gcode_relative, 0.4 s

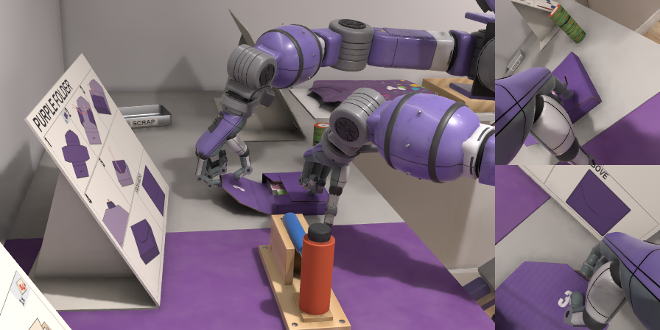R 677 -5 31, -30 -2 -95, 95 7 -30, 11, tips 17 28 105, 17 66 107, 6 43 72, -10 40 64. L 534 111 33, 17 -3 -98, 0 100 -3, 73, tips 15 13 123, 16 -108 123, 6 -43 74, -10 -40 66. Base. Camera 827 1100 481, -15 -93 -35, -99 15 3

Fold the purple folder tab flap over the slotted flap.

T1 G91 G1 X-36.5 Y0.4 Z41.6 A0.0 B0.0 C0.0 S11.5
T1 M100 (thumb) 0.0 -2.6 2.3
T1 M100 (index) -0.5 5.8 3.4
T1 M100 (middle) 0.1 -0.1 1.5
T1 M100 (ring) 0.0 0.0 3.5
T2 G91 G1 X0.0 Y0.0 Z0.0 A0.0 B0.0 C0.0 S72.7
